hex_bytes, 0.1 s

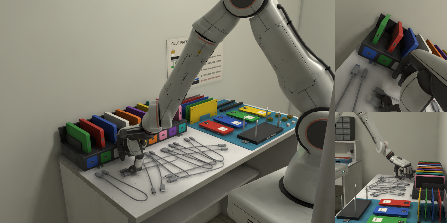R -155 561 1007, -15 99 6, -53 -13 84, 34, tips 22 28 161, 22 106 163, 9 62 106, -14 57 94, -30 56 85. Base. Camera 572, -1 34 94, 100 2 0

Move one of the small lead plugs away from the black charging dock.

8067D47FF800800800BEF800800800800800800800800800800800800800800800800800800
